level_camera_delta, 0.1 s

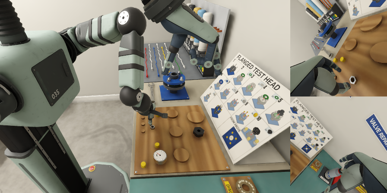R 80 146 275, -1 100 0, 99 1 -12, 61, tips 13 -11 103, 13 89 104, 5 37 62, -9 34 56. L -2 521 528, 0 100 0, -22 0 -98, 21, tips 12 -16 105, 12 -62 105, 6 -37 62, -8 -34 55. Base. Camera 573, -4 59 81, 100 6 0

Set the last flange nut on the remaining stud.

R500500500500500500499t500500500i500499501m500500500r500500500 L501511497500485500501t500500500i500500500m500500500r500500500 B500500500
